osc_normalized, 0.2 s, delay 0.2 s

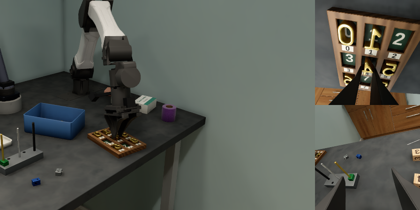R 277 -351 121, 87 34 -36, 28 -94 -19, 75. L 442 67 31, 28 -14 -95, 29 96 -5, 18. Camera 1101 -744 553, -50 78 -37, 82 56 8

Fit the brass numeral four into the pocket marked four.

[0.000, 0.000, 0.000, 0.000, 0.000, 0.000, -1.00, -0.001, -0.009, 0.002, -0.010, 0.001, -0.003, 0.25]
